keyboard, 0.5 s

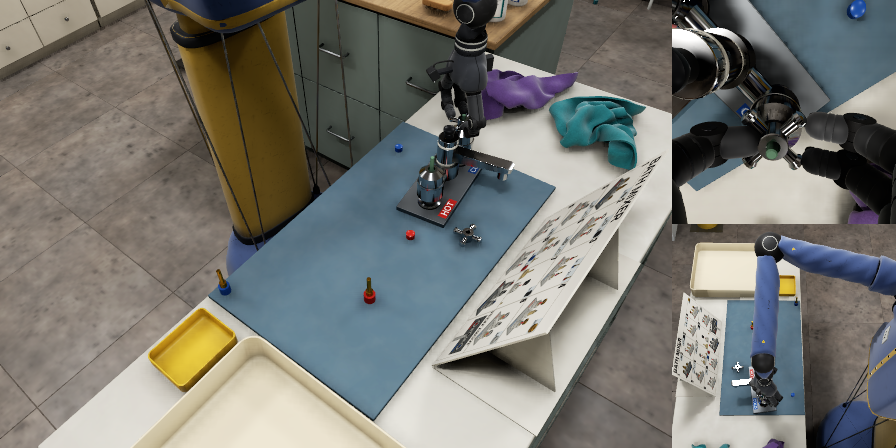R 214 766 963, 0 100 0, -22 0 98, 31, tips 0 -28 158, 15 25 160, -15 25 160. Camera 885, -5 74 67, 100 7 0

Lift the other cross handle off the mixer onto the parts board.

> r14 s1 x15
